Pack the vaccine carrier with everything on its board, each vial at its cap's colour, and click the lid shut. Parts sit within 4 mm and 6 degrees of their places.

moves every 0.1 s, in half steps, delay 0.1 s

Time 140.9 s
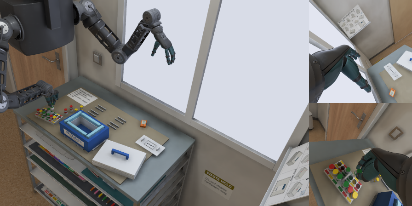C537 R373788606499600501510499599011t515533624i524559625m506559625r490543556e347708501 L531685594500600500422500563096t515512623i521394624m504394625r487393622e475711644

hold
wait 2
R502512502502500498500
R504526501504502497500
R502540502
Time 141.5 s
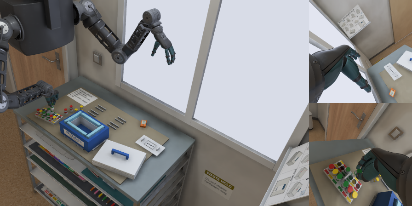C537 R374789606500600501510499599011t515533624i524559625m506559625r490543556e347709502 L531685594500600500422500563096t515512623i521394624m504394625r487393622e475711644

R500546500
R500540500
R500530500
R500522500
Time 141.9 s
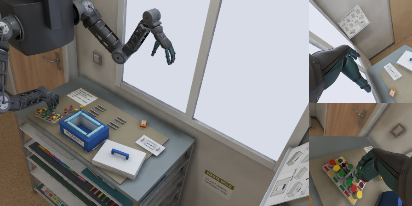C537 R374798606500600502511498599011t515533624i524559625m506559625r490543556e348711504 L531686594500600500422500563096t515512623i521394624m504394625r487393622e475711644

R500516500
R500508500
hold
hold
